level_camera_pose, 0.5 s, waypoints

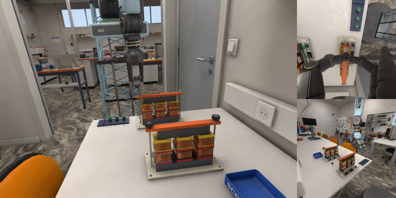R -69 195 768, 1 100 5, -11 -5 99, 15, tips 0 -21 158, 30 108 170, 0 17 160, -30 97 176. Camera 430, -2 34 94, 100 6 0
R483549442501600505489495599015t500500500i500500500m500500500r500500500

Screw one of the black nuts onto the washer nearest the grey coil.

R483555443500600502489498599000t500506497i500500499m500491496
